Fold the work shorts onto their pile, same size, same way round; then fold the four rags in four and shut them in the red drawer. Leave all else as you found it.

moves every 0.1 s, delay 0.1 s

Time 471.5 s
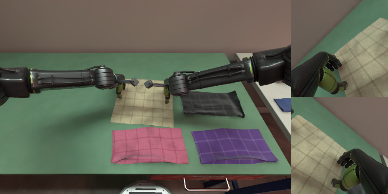C552 R527636357500600499510501600047t515516624i521578625m504578625r487578622l472580609e585547309 L471636362500600500490500401046t515484624i521423625m504422625r488423621l472420609e404561304 E500552

R502509499 L502509498
R501504499
L500500498
hold
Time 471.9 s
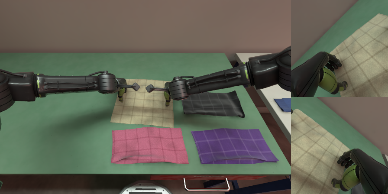C552 R528640357500600500510500600047t515516624i521578625m504578625r487578622l472580609e585549309 L471639362500600500490500401046t515484624i521423625m504422625r488423621l472420609e405563304 E500552

hold
R500500499 L500501499
R500502499 L500502500
R500504499 L500504500
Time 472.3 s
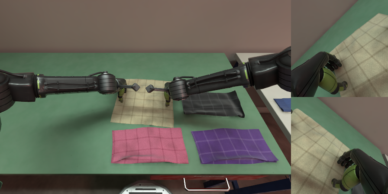C552 R528641357500600500510500600047t515516624i521578625m504578625r487578622l472580609e585549310 L471640362500600500490500400046t515484624i521423625m504422625r488423621l472420609e405563304 E500552

R500505499e501510500 L500505499
R501504499e503512499 L500504499e502501501
R501502499e504511498 L500502499
R501501500
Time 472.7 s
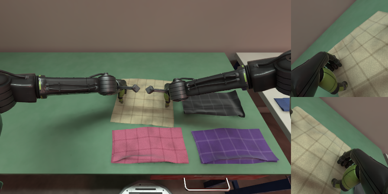C552 R528642357500600500510500600047t515516624i521578625m504578625r487578622l472580609e586553309 L471642362500600500490500401046t515484624i521423625m504422625r488423621l472420609e405564304 E500552

L500501498
Rt500501500m500500501
hold
Rt500502500
hold
L500500499
hold
L500501499
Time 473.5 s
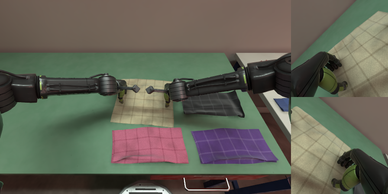C552 R528642357500600500510500600046t515516624i521578625m504577625r487578622l472580609e586553309 L471642362500600500490500401046t515484624i521423625m504422625r488423621l472420609e405564304 E500552

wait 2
Rt500505500i500496500m500495500r500495500l500496500 Lt500495500i500505500m500505500r500505500l500505500
hold
Rt500505500i500496500m500495500r500495500l500496500 Lt500495500i500505500
Rt500504500i500496500m500495500r500495500l500496500 Lt500495500i500505500m500505500r500504500l500505500
Rt500504500i500496500m500495500r500495500l500496500 Li500505500r500504500l500505500
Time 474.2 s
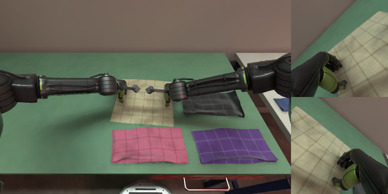C552 R528642357500600500510500600039t515520624i521574625m504572625r487573622l472576609e586553309 L471642362500600500490500401039t515480624i521427625m504427625r488427621l472425609e406564304 E500552

Rt500504500i500496500m500495500r500495500l500496500 Lt500496500i500505500m500504500r500504500l500505500
Rt500505500i500496500m500495500r500495500l500495500 Lt500496500i500505500m500505500r500504500l500505500
Rt500505500i500496500m500495500r500495500l500495500 Lt500495500i500505500r500504500l500505500
Rt500505500i500496500m500495500r500495500l500495500 Lt500495500i500506500m500505500r500504500l500506500
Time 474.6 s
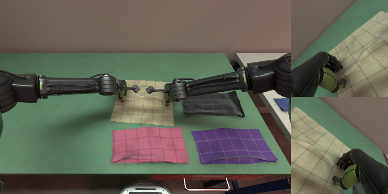C552 R528642357500600500510500600029t515523625i521568625m504566625r487566622l472570609e586553309 L471642362500600500490500401029t515477624i521433626m504433625r488433621l472432609e406564304 E500552

Rt500505500i500496500m500495500r500495500l500494500 Lt500495500i500506500m500505500r500504500l500506500
Rt500506500i500496500m500495500r500495500l500494500 Lt500495500i500506500r500504500l501506500
Rt500506500i500496500m500495500r500495500l500494500 Lt500495500i500506500m500505500r500504500l501506500
Rt500506500i500496500m500495500r500495500l501494500 Lt500495500i500506500m500505500r500504500l500506500
